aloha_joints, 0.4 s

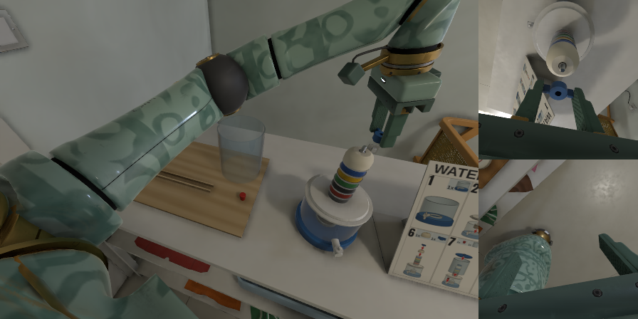R joints 21 80 -55 121 76 -72 74, 297 -386 736, 0 0 -100, -13 -99 0, 110. L joints 104 8 -67 68 -140 128 133, 567 10 1118, 10 -17 -98, 87 49 0, 41. Torso joints 293. Base. Head 36 42. Camera 152 48 1335, 60 44 -67, 59 -81 0
[1.813, 0.146, -1.170, 1.189, -2.451, 2.236, 2.325, 0.37, 0.374, 1.391, -0.962, 2.110, 1.325, -1.261, 1.289, 1.00, 0.293, 0.000, 0.000, 0.000, 0.632, 0.738]

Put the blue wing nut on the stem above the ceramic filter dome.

[1.763, 0.207, -1.165, 1.296, -2.460, 2.224, 2.369, 0.28, 0.373, 1.391, -0.962, 2.110, 1.324, -1.261, 1.290, 1.00, 0.293, 0.000, 0.000, 0.000, 0.630, 0.739]
